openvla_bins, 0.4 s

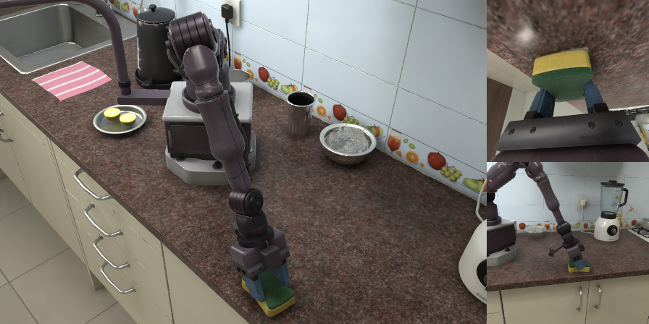R 49 238 953, 24 92 30, 81 -36 45, 49. Camera 815, 0 -78 -63

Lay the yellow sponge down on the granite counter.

142 84 141 125 110 116 128
